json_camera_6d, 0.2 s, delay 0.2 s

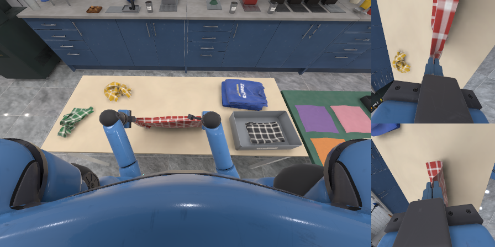R 112 -16 747, 1 -1 100, -2 100 1, 6. L -320 -24 749, 0 -1 100, -1 100 1, 3. Base. Head 0 62. Camera 867, 0 -47 -88
{"right": {"position": [0.112, -0.016, 0.747], "rotation": [1.000, 0.021, -0.010, -0.021, 1.000, 0.010], "gripper": 0.006}, "left": {"position": [-0.320, -0.024, 0.749], "rotation": [1.000, 0.015, -0.004, -0.014, 1.000, 0.008], "gripper": 0.003}, "base": [0.000, 0.000, 0.000], "head": [0.002, 1.083]}

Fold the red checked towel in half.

{"right": {"position": [0.110, 0.041, 0.761], "rotation": [1.000, 0.019, -0.014, -0.020, 0.992, -0.126], "gripper": 0.000}, "left": {"position": [-0.320, 0.032, 0.763], "rotation": [1.000, 0.014, -0.007, -0.015, 0.991, -0.129], "gripper": 0.005}, "base": [0.000, 0.000, 0.000], "head": [0.002, 1.083]}
